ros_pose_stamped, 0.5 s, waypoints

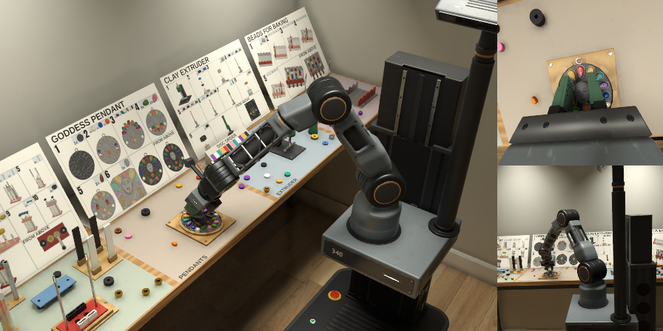R 375 -416 833, 0 -57 -82, -100 0 0, 25. Base. Camera 1348 519 1879, -66 -50 -56, -60 80 0
pose: {position: {x: 0.3746, y: -0.4160, z: 0.8335}, orientation: {x: 0.674, y: -0.676, z: 0.210, w: 0.212}}
gripper: {position: 0.0255}
base: {forward: 0.0000, left: 0.0000, turn_left: 0.000}

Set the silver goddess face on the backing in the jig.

pose: {position: {x: 0.3726, y: -0.4136, z: 0.8191}, orientation: {x: 0.672, y: -0.676, z: 0.214, w: 0.212}}
gripper: {position: 0.0243}
base: {forward: 0.0001, left: 0.0000, turn_left: 0.000}
